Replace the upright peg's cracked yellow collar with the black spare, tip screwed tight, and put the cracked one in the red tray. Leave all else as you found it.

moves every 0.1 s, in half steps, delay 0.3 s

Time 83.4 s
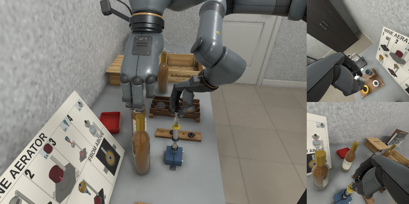C533 R520600390480597489452500588009t517534623i525560624m506559624r487542558e559527455 L492562346502598517511482598011t517468624i525440625m506440624r486457556e560488303

R492466524500502500500
R488512543500506500500
R483560557500508500500 Lt501489496m500502499
R480586563500510500500
R482592560500510500500
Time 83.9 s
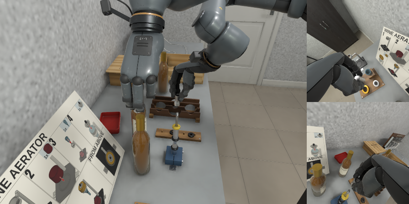C533 R519588394480597489453500588009t517534623i525560624m506559624r486542556e561520458 L492562345502598517511482598011t517468624i525440625m506440624r486457556e560488303

R485592557500508500500
R485590557501508502500
R485590559501510502500
R485592557500510500500
R486588550500508500500
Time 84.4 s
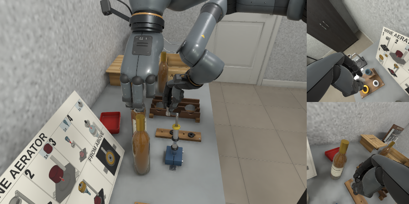C533 R514612411479597491461500592009t517534623i525560624m506559624r486542556e566528464 L492562346502598517511482598011t516468623i525440625m506440624r486457556e560488303

R489578540500506500500
R493558522500504500500
R499536509
R500516500
R502504499
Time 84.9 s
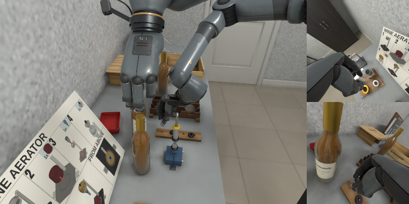C533 R510635424479597493468500595009t517534623i525560624m506559624r486542556e567538465 L492562346502598517511482598011t516468623i525440625m506440624r486457556e560488303

hold
hold
hold
R499502498502500499500
R499504498504500499500
R499508498
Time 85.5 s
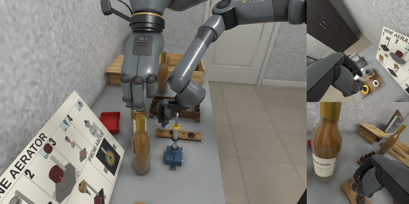C533 R510639424479597493468500595009t517534623i525560624m506559624r486542556e567541464 L492562346502598517511482598011t516468623i525440625m506440624r486457556e560488303

R499510498502500499500
R499512498504500499500
R500510500 Lt503489497
R501510497501500497500
R499510498
